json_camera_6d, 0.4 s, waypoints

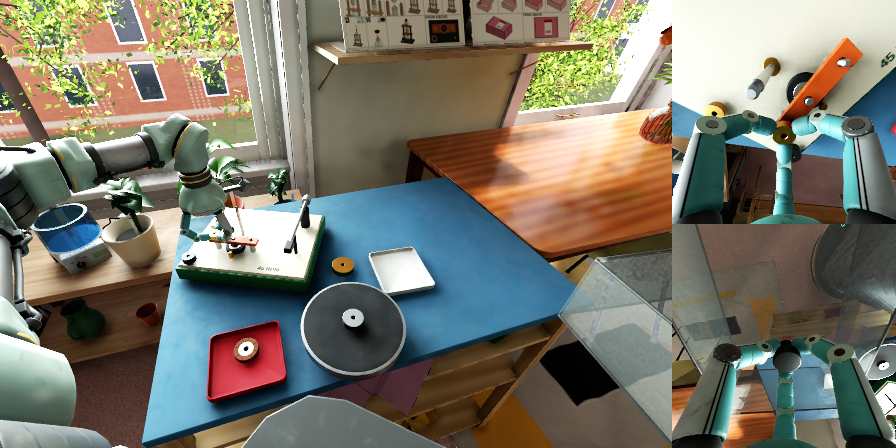R 456 109 237, 0 79 62, -91 -25 32, 15, tips 0 -13 144, 14 10 144, -13 10 145. L -283 30 698, 0 79 62, 85 33 -42, 20, tips 0 18 132, 16 -9 132, -16 -9 132. Base. Head 24 38. Camera 534, 0 -79 -62
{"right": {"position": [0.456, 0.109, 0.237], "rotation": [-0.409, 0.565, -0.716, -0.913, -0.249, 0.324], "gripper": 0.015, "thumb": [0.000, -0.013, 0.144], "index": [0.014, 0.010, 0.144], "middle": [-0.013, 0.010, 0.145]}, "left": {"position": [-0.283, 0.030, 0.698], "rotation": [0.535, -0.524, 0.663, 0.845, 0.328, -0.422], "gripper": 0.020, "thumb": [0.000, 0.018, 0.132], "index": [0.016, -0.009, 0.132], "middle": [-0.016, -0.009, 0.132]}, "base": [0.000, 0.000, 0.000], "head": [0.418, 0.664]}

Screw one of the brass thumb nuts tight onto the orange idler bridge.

{"right": {"position": [0.456, 0.107, 0.236], "rotation": [-0.409, 0.566, -0.716, -0.913, -0.250, 0.323], "gripper": 0.041, "thumb": [0.003, 0.015, 0.124], "index": [-0.033, -0.015, 0.083], "middle": [0.032, -0.014, 0.091]}, "left": {"position": [-0.283, 0.030, 0.697], "rotation": [0.862, -0.314, 0.398, 0.507, 0.532, -0.679], "gripper": 0.022, "thumb": [0.000, 0.020, 0.132], "index": [0.017, -0.009, 0.132], "middle": [-0.017, -0.009, 0.132]}, "base": [0.000, 0.000, 0.000], "head": [0.418, 0.664]}
